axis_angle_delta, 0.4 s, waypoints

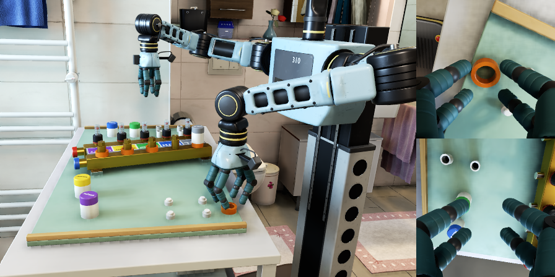R 473 -309 188, 0 0 -100, -1 100 0, 34, tips 18 -25 131, 19 25 131, -19 25 131, -19 -24 131. L 420 250 46, 0 0 -100, 99 16 0, 29, tips 19 22 131, 19 -23 131, -19 -22 131, -19 23 131. Base. Camera 760 928 432, -36 -88 -31, -93 37 4

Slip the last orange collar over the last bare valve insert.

right position: 0.0 0.0 0.0; gripper: 3.3; thumb: 0.0 0.0 0.0; index: 0.0 0.0 0.0; middle: 0.0 0.0 0.0; ring: 0.0 0.0 0.0
left position: 0.0 0.0 -1.7; rotation: -0.07 -1.00 -0.06 0.2; gripper: 2.9; thumb: 0.0 0.0 0.0; index: 0.0 0.1 0.0; middle: 0.0 0.0 0.0; ring: 0.0 0.0 0.0
base: 0.0 0.0 0.0
